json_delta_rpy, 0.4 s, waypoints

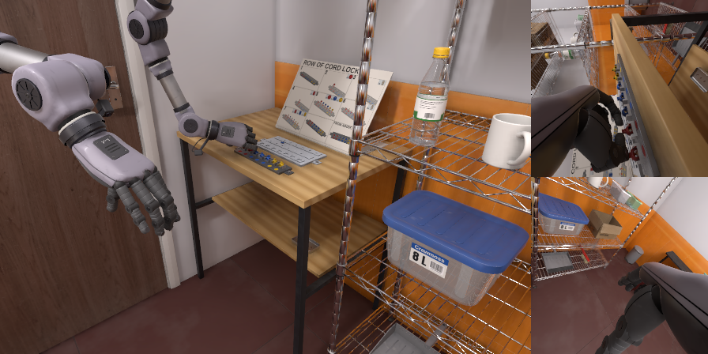R 167 -271 969, 0 0 -100, 100 0 0, 96, tips 15 -12 123, 26 105 124, 5 106 125, -16 106 122, -40 102 103. L 91 372 831, 29 81 -51, -96 26 -13, 3, tips 15 -33 108, 22 -59 109, 5 -44 74, -11 -40 66, -27 -38 59. Base. Camera 528 -640 1273, -32 83 -45, 94 35 -1

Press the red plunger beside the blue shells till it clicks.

{"right": {"position": {"x": 0.0, "y": 0.0, "z": -0.3}, "thumb": {"thumb_x": 0.0, "thumb_y": 0.1, "thumb_z": 0.0}, "index": {"index_x": 0.0, "index_y": -0.1, "index_z": 0.0}}, "left": {"position": {"x": -0.7, "y": -0.4, "z": 16.2}, "rotation": {"roll": -2.2, "pitch": -0.7, "yaw": 2.3}, "thumb": {"thumb_x": -0.2, "thumb_y": -0.6, "thumb_z": 0.0}, "index": {"index_x": 0.0, "index_y": -0.1, "index_z": -0.1}, "middle": {"middle_x": 0.0, "middle_y": 0.0, "middle_z": 0.4}, "ring": {"ring_x": -0.2, "ring_y": 0.1, "ring_z": -0.1}, "little": {"little_x": -0.3, "little_y": 0.2, "little_z": -0.4}}, "base": {"forward": 0.1, "left": -0.1, "turn_left": 0.0}}
